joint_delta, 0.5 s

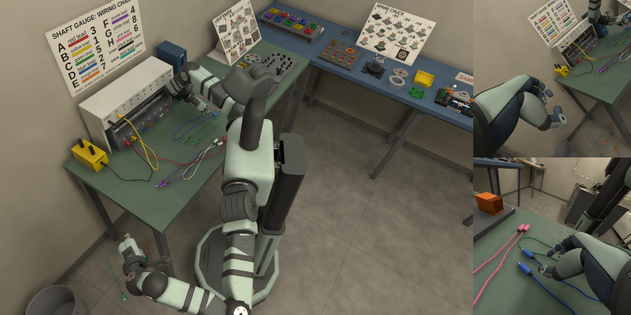R joints 106 39 -8 71 57 -62 148, 250 -554 919, -33 -36 -87, -75 66 1, 13, tips 13 21 105, 13 57 105, 5 37 62, -8 34 55. L joints 148 101 49 117 59 -32 -98, 392 302 1100, 5 -41 -91, -67 67 -33, 14, tips 14 -21 90, 14 -58 92, 5 -37 62, -8 -34 56. Torso joints 807. Base. Camera 133 689 2106, -4 -62 -79, -100 -4 8

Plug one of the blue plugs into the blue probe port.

R328489470268443302534501t500500500i500500500m500500500r500500500 L500501501500501499499499t500500500i500500500m500500500r500500500 B500500500
